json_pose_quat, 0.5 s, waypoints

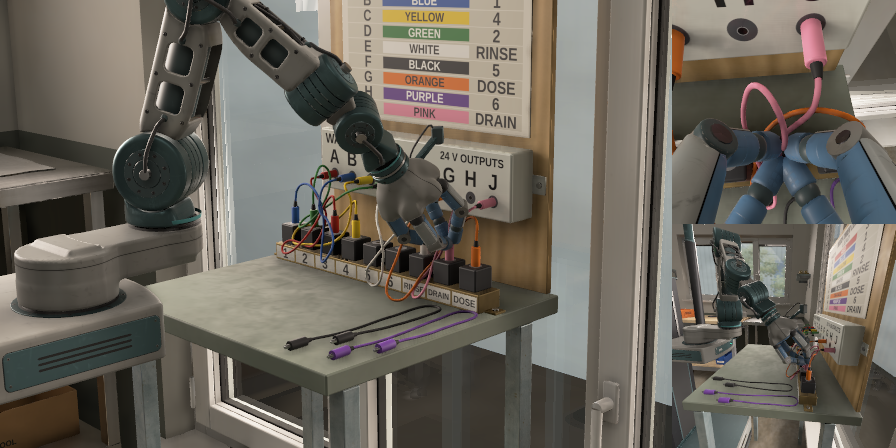R 589 -215 101, 65 -5 -76, -59 -66 -46, 4, tips 0 -15 156, 13 0 156, 0 8 153, -9 0 154. Base. Camera -643 -1367 523, 64 73 -23, 75 -66 -2
{"arm": {"position": [0.589, -0.215, 0.101], "rotation": [0.120, -0.853, 0.392, -0.323], "gripper": 0.004, "thumb": [0.000, -0.015, 0.156], "index": [0.013, 0.000, 0.156], "middle": [0.000, 0.008, 0.153], "ring": [-0.009, 0.000, 0.154]}, "base": [0.000, 0.000, 0.000]}

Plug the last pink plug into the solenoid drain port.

{"arm": {"position": [0.589, -0.215, 0.102], "rotation": [0.120, -0.853, 0.392, -0.321], "gripper": 0.000, "thumb": [0.000, 0.009, 0.141], "index": [-0.021, 0.000, 0.130], "middle": [0.000, -0.019, 0.132], "ring": [0.021, 0.000, 0.130]}}
